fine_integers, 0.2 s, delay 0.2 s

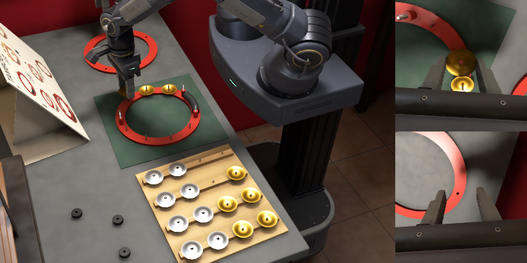R 430 -403 911, 0 0 -100, 21 -98 0, 44. L 458 -46 856, 0 0 -100, 17 -99 0, 43. Camera 681 1041 1766, -27 -66 -70, -93 37 0
43031,-40251,91077,31222,3357,38,4425,45814,-4578,85649,-31277,-2677,-58,4341

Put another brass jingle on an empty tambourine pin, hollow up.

43043,-40247,91076,31214,3356,35,4424,45645,-4571,82577,-31267,-2682,-30,5642
